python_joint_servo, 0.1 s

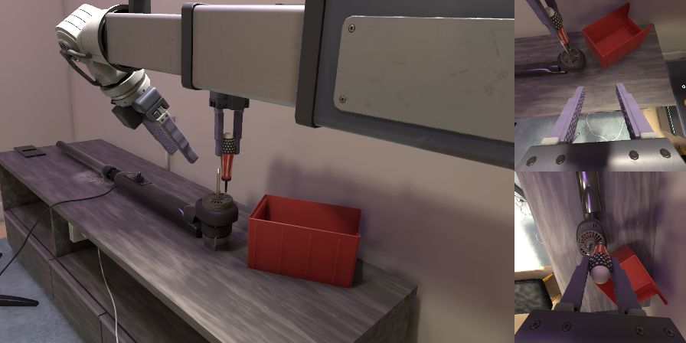R joints 0 177 177 0 -90 -167, 804 -164 241, -1 0 -100, -23 -97 0, 33. L joints 2 118 133 39 -91 88, 699 40 294, -1 -63 -78, -100 1 0, 50. Torso joints 431. Camera 133 440 493, 65 -69 -32, -71 -70 6
right.servo_j([-0.008, 0.177, 0.177, 0.001, -1.575, -2.906])
right.gripper.move(0.033)
left.servo_j([0.030, 0.118, 0.133, 0.679, -1.596, 1.545])
left.gripper.move(0.050)
torso.move(0.431)

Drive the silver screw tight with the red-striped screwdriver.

right.servo_j([-0.009, 0.178, 0.178, -0.001, -1.576, -2.905])
right.gripper.move(0.001)
